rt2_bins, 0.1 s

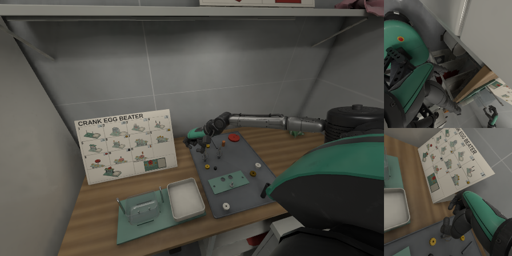R 492 -342 1001, 4 2 -100, 89 46 4, 12, tips 18 27 106, 18 64 107, 6 44 74, -10 40 66, -21 40 59. L 275 231 834, 37 -91 18, -12 15 98, 96, tips 15 12 123, 21 -106 124, 4 -106 125, -13 -107 122, -28 -104 102. Base. Head -34 36. Camera 74 -49 1502, 67 -45 -59, -56 -83 0

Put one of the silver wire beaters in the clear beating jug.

0 132 113 126 128 127 138 227 127 125 130 127 132 130 128 128 129 128 128 128 128 128 128 128 128 128 128 128 128 0 128 128 128 128 128 128 128 128 128 128 128 128 128 128 128 128 128 128 128 128
